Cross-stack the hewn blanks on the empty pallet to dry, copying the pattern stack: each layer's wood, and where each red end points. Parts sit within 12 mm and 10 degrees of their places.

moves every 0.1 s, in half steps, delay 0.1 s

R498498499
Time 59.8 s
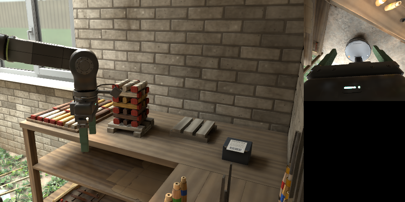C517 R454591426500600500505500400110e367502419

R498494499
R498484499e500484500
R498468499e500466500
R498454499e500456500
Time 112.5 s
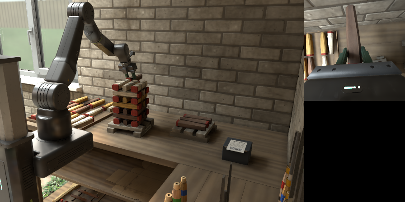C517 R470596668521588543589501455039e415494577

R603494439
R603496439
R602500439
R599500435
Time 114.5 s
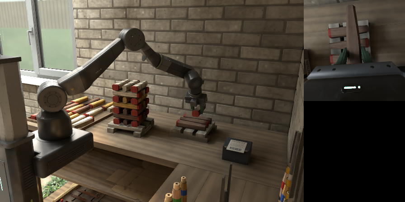C517 R567627594521588543589501455039e477524553

R515508483
hold
hold
R496498500
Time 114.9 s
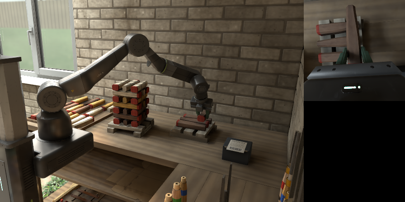C517 R572630590521588543589500455039e481528551

R496502500
R497516501
R497530501
R498528499
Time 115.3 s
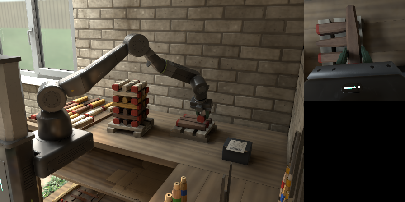C517 R572632590521588543589500455039e481529551

R498516499500500500510
R498506499500500500508
hold
hold
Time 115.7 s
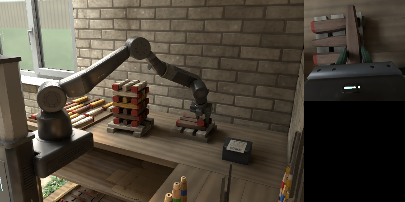C517 R572637590521588543589500455039e483532551

hold
hold
hold
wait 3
R494498499
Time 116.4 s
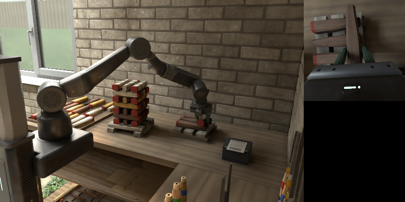C517 R572637590521588543589500455047e483532551

R493498501
hold
hold
hold
R496476498
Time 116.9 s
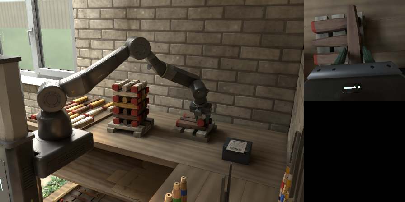C517 R571637590521588543589500455047e482532552

R496452498
R487426503
R477412511497500501500
R453408524495500502500
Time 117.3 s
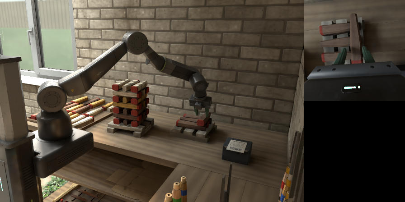C517 R570625591521588543589500455047e479526551

R430414533495500502500
R415422541495498502500
R407430544494500504500
R404436546494500504500
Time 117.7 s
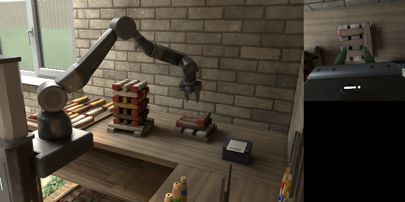C517 R554608598520590539590500455047e466510553

R403438548494500504500
R403440548
R401442547496500505500
R401444547494498504500
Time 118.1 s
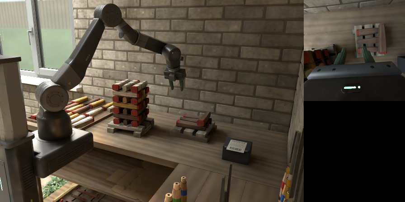C517 R533594609518592536589500455047e449497555

R400446549494498504500
R397450550494500504500
R396454549494500504500
R395462551
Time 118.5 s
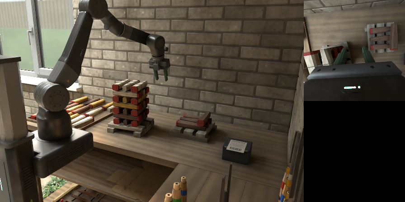C517 R511583620516594531589500455047e434489556

R392472552496500503500
R389484553494500504500
R389490553494500504500
R389494553496500505500
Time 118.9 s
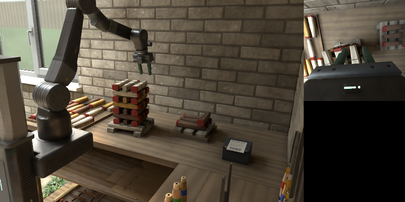C517 R488578631514595527589500455047e420484556

R389498553496500505500
R389502553494500504500
R389506553494500504500
R390514551496500503500
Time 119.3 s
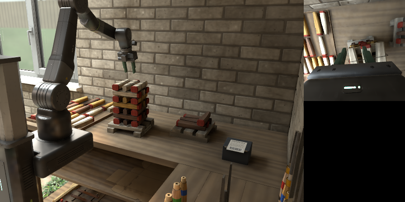C517 R464578643512597522589500455047e411483559

R393522550496500503500
R396532549496498505500
R398542548496498505500
R401552547494500504500
